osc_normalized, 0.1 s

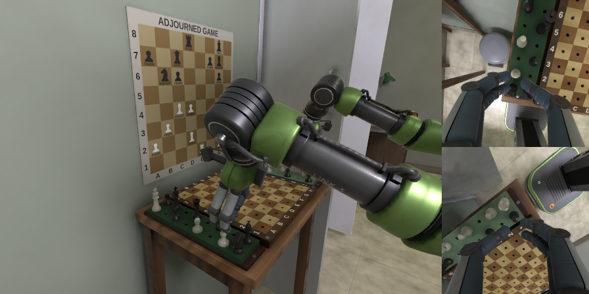R 451 -192 61, -10 4 -99, -84 52 11, 17, tips 0 -18 146, 12 16 146, -12 16 146. L 489 217 62, 25 2 -97, 5 -100 0, 17, tips 0 18 146, 12 -16 147, -12 -16 147. Base. Camera 263 560 327, 55 -79 -28, -82 -57 0

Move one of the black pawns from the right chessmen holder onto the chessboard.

[0.000, 0.000, 0.000, 0.000, 0.000, 0.000, 0.73, 0.000, 0.000, 0.000, 0.000, 0.000, 0.000, 0.000, 0.000, 0.000, 0.000, 0.000, 0.000, 0.000, 0.000, 0.000, 0.74, 0.000, 0.000, 0.000, 0.000, 0.000, 0.000, 0.000, 0.000, 0.000, 0.000, 0.000, 0.000]
